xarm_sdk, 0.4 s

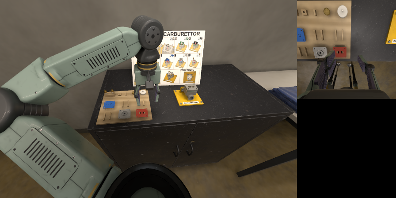R 563 -2 99, 0 0 -100, 8 -100 0, 64. Camera 237 -1 422, 71 -1 -71, -2 -100 0
arm.set_servo_cartesian([562.7, -1.7, 98.6, 179.9, -0.3, 4.8])
arm.set_gripper_position(451)

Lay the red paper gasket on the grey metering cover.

arm.set_servo_cartesian([550.4, 25.0, 58.0, 180.0, -0.2, 4.9])
